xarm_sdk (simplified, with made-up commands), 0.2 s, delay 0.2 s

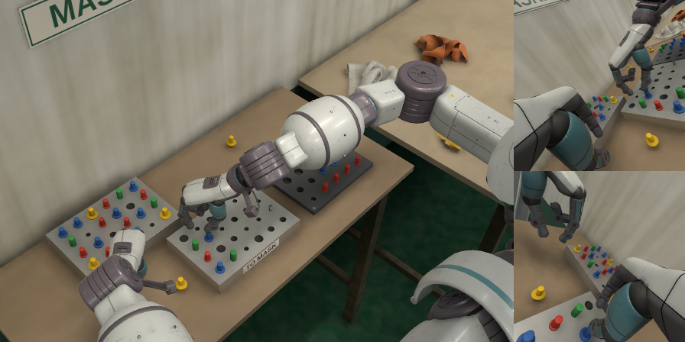R 695 379 908, 10 9 -99, 74 65 13, 10, tips 21 37 153, 23 80 155, 8 54 93. L 649 567 944, 20 -12 -97, -84 49 -23, 11, tips 21 -36 153, 23 -80 155, 9 -54 93. Base. Camera -91 840 2031, 54 -43 -72, -61 -79 1
right.set_servo_cartesian([695.4, 379.1, 908.2, 172.6, -0.1, 131.3])
right.set_gripper_position(69)
right.move_thumb(21.3, 37.1, 153.3)
right.move_index(23.3, 80.3, 155.1)
right.move_middle(8.4, 54.2, 92.7)
left.set_servo_cartesian([649.0, 566.8, 943.9, -166.5, 0.1, -120.2])
left.set_gripper_position(75)
left.move_thumb(21.2, -36.1, 153.0)
left.move_index(23.5, -79.6, 154.5)
left.move_middle(8.6, -54.4, 92.5)
base.move(0.0, 0.0, 0.0)

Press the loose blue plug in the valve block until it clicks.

right.set_servo_cartesian([693.7, 376.8, 888.5, 172.6, 0.0, 131.3])
right.set_gripper_position(80)
right.move_thumb(22.1, 34.9, 153.3)
right.move_index(23.2, 80.2, 155.1)
right.move_middle(8.4, 53.5, 92.1)
left.set_servo_cartesian([648.8, 566.6, 944.3, -166.5, 0.1, -120.2])
left.set_gripper_position(76)
left.move_thumb(21.4, -35.9, 152.9)
left.move_index(23.3, -80.0, 154.4)
left.move_middle(8.1, -53.9, 92.6)
